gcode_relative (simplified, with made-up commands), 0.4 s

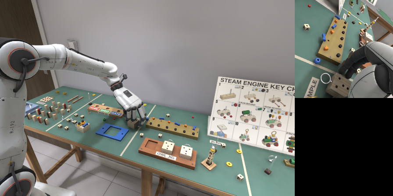R 544 -231 34, 0 -1 -100, -33 -95 2, 59, tips 21 26 177, 34 106 178, 9 106 178, -14 57 94, -30 55 85. Camera -124 -455 530, 87 19 -45, 23 -97 2

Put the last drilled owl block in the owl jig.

G91 G1 X0.0 Y0.0 Z0.0 A0.0 B0.0 C0.0 S41.6
M100 (thumb) 0.0 9.6 0.0
M100 (index) 0.0 -8.2 0.0
M100 (middle) 0.0 -10.7 0.1
